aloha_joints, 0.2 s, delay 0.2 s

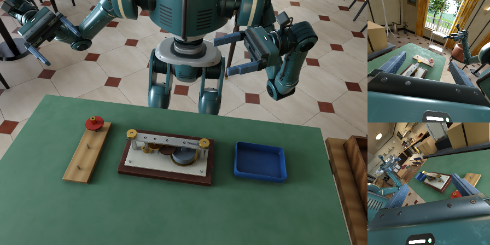R joints -4 44 48 122 -63 86 -11, 354 -332 1154, 54 81 -23, 71 -58 -39, 110. L joints 27 28 11 133 -84 82 -13, 377 133 1197, 33 -93 -15, -94 -33 2, 110. Torso joints 414. Base. Camera 924 87 1586, -62 -6 -78, -13 99 3
[0.480, 0.481, 0.193, 2.324, -1.462, 1.427, -0.227, 1.00, -0.062, 0.768, 0.841, 2.121, -1.106, 1.497, -0.187, 1.00, 0.414, 0.000, 0.000, 0.000]

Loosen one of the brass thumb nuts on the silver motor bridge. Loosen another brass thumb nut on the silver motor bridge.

[0.589, 0.542, 0.071, 2.236, -1.503, 1.509, -0.519, 0.63, -0.028, 0.973, 0.645, 2.073, -1.167, 1.390, 0.107, 0.61, 0.414, 0.000, 0.000, 0.000]
